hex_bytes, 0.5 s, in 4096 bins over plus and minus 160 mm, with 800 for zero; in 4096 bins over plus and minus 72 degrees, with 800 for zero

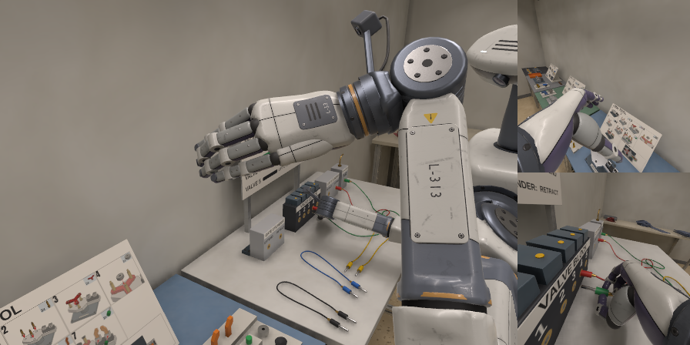R 246 740 1348, -23 85 48, 66 -22 72, 2, tips 18 34 106, 18 58 108, 6 45 63, -10 43 56, -22 42 51. L -18 158 458, -51 67 54, 83 24 50, 96, tips 15 12 123, 21 -106 124, 4 -106 125, -13 -107 122, -28 -104 102. Base. Camera 773, 0 37 93, 100 1 0

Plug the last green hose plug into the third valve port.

87C7D581E8137BE7B6FFF800800800800800800800800800800800800800800800800800800800800800000800800800800800800800800800800800800800800800800800800
